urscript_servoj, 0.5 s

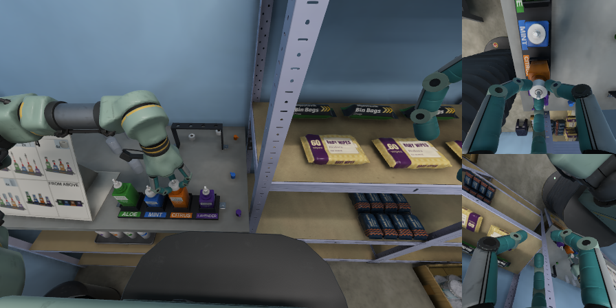R joints -29 130 89 124 -79 131 119, 228 -220 1315, 0 0 -100, -8 100 0, 45, tips 0 -31 147, 26 15 146, -26 15 146. L joints 91 45 -92 130 -123 106 79, 373 176 991, -2 -2 -100, 88 47 -3, 23, tips 0 19 145, 17 -10 145, -17 -10 146. Torso joints 411. Base. Camera 103 3 1442, 65 2 -76, 4 -100 0
servoj([-0.5082, 2.2696, 1.5522, 2.1566, -1.3786, 2.2850, 2.0711]) # right
rq_move(174) # right
set_thumb([0.000, -0.031, 0.147]) # right
set_index([0.026, 0.015, 0.146]) # right
set_middle([-0.026, 0.015, 0.146]) # right
servoj([1.5814, 0.7902, -1.6117, 2.2728, -2.1528, 1.8423, 1.3864]) # left
rq_move(213) # left
set_thumb([0.000, 0.019, 0.145]) # left
set_index([0.017, -0.010, 0.145]) # left
set_middle([-0.017, -0.010, 0.146]) # left
set_torso([0.411])
set_base([0.000, 0.000, 0.0000])

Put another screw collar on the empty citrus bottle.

set_index([0.026, 0.016, 0.147]) # right
set_middle([-0.026, 0.016, 0.147]) # right
servoj([1.6664, 0.7646, -1.7347, 2.2601, -2.0942, 1.7491, 0.6266]) # left
rq_move(240) # left
set_thumb([0.000, 0.006, 0.139]) # left
set_index([0.000, 0.000, 0.136]) # left
set_middle([0.001, 0.000, 0.136]) # left
set_base([0.000, 0.000, -0.0002])
